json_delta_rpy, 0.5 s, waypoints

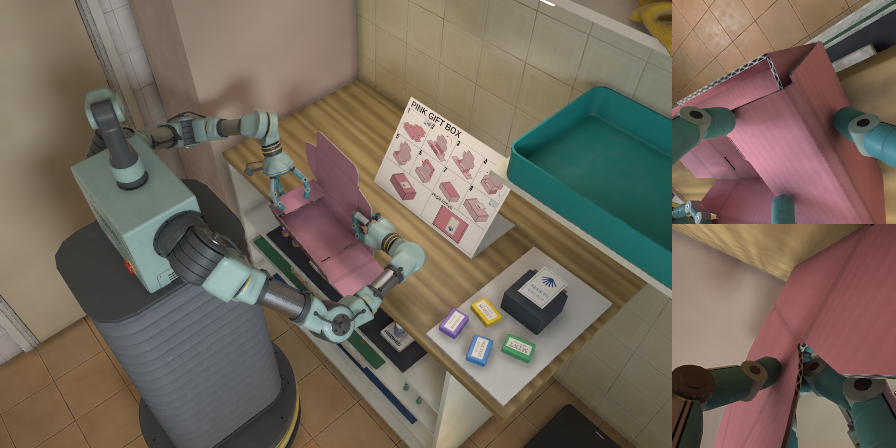R 533 -140 901, 5 98 -20, -99 7 9, 0, tips 0 -10 144, 3 3 141, -7 4 143. L 441 66 880, -6 -45 -89, 7 89 -46, 78, tips 0 45 147, 39 -22 147, -44 -26 147. Base. Camera -184 -1024 2191, 38 53 -76, 77 -63 -5

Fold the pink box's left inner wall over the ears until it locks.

{"right": {"position": {"x": -2.6, "y": 0.2, "z": -9.0}, "rotation": {"roll": -0.6, "pitch": 0.7, "yaw": 0.3}, "grip": 0.05, "thumb": {"thumb_x": 0.0, "thumb_y": 16.5, "thumb_z": -10.0}, "index": {"index_x": -14.9, "index_y": -10.1, "index_z": -12.2}, "middle": {"middle_x": 19.6, "middle_y": -10.5, "middle_z": -14.6}}, "left": {"position": {"x": 2.6, "y": -3.5, "z": -17.0}, "rotation": {"roll": 16.0, "pitch": -2.6, "yaw": -0.7}, "grip": 0.40, "thumb": {"thumb_x": 0.0, "thumb_y": -6.9, "thumb_z": -0.9}, "index": {"index_x": -8.6, "index_y": 5.1, "index_z": -2.1}, "middle": {"middle_x": 8.4, "middle_y": 5.0, "middle_z": -1.0}}}
